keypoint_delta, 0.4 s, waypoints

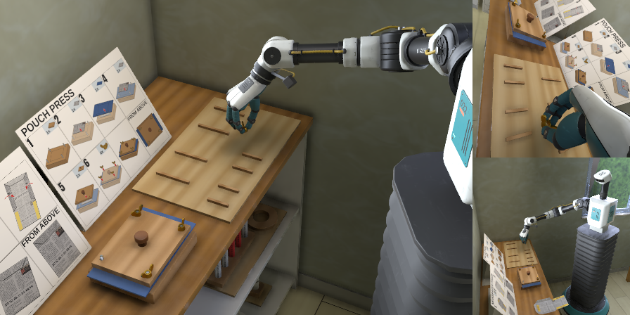R 5 1106 1479, 0 100 1, -91 0 -43, 7, tips 15 34 124, 24 56 125, 6 55 125, -10 43 56, -22 42 51. Base. Camera 2001, -1 63 77, 100 1 0

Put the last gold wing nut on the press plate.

R419470394490501501514500492t502513496i499494498m500495497r500500500l500500500 B500500500
